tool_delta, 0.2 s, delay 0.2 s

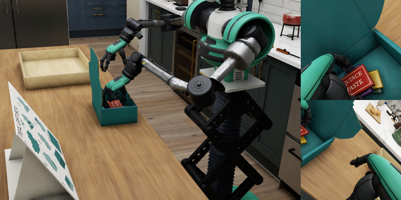R -156 570 1758, 0 100 1, -89 0 -45, 96, tips 15 -12 123, 23 103 125, 6 106 125, -10 40 66, -21 39 60. L -139 650 1505, 0 100 0, 96 0 29, 64, tips 15 -7 124, 24 -86 125, 6 -86 125, -10 -40 66, -22 -40 59. Base. Camera 1552, 1 39 92, 100 -2 0

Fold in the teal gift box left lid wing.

Rt500500500i500503499m500500500r500499499l500500500 L491518457500500500499t500500500i500501500m500501500r500500500l500500500 B500500500
